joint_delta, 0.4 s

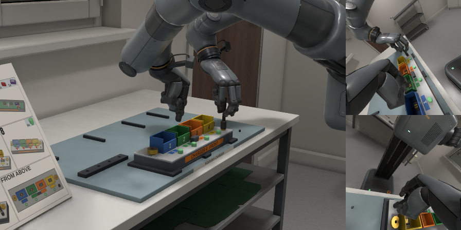R joints 99 59 -96 106 143 -75 -99, 437 -86 101, -1 0 -100, -87 50 1, 21, tips 16 28 123, 25 66 124, 6 66 124, -13 40 66. L joints 110 78 -127 110 -28 39 103, 477 119 121, 0 0 -100, -9 100 0, 0, tips 24 -44 81, 23 -47 124, 6 -44 75, -13 -40 67. Torso joints 516. Base. Camera -139 1297 476, 45 -85 -26, -88 -48 4

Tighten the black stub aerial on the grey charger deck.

R483486483498482527491501t500500500i500500500m500500500r500500500 L500500500501500500500500t500500499i500500500m500500500r500500500 B500500500
